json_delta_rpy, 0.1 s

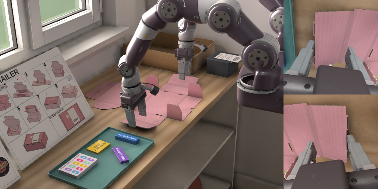R 480 -237 40, -4 17 -98, 6 -98 -17, 62. L 487 203 40, -5 -17 -98, -9 -98 17, 62. Base. Camera -238 1553 877, 42 -80 -44, -89 -45 -2

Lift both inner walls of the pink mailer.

{"right": {"position": {"x": 0.1, "y": 3.3, "z": 7.6}, "rotation": {"roll": 2.0, "pitch": 0.3, "yaw": -0.2}, "grip": 0.64}, "left": {"position": {"x": 0.1, "y": -3.8, "z": 7.5}, "rotation": {"roll": -1.9, "pitch": 0.3, "yaw": 0.1}, "grip": 0.64}}
